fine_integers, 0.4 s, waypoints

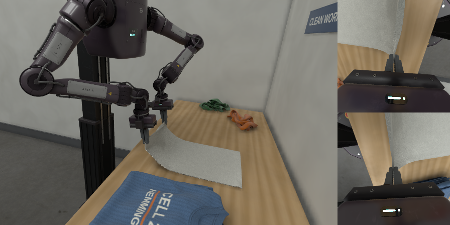R 256 -116 915, 18 2 -98, 98 8 18, 3. L 240 139 913, 18 2 -98, -98 -7 -19, 4. Base. Camera 630 -850 1372, -33 88 -36, 93 37 7
25602,-11621,91477,20450,22165,1985,268,24018,13890,91347,-21979,20355,-1849,394,0,0,0

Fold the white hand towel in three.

25417,-11696,91277,20498,22201,1898,0,23758,14001,91147,-22002,20398,-1771,147,-64,23,4
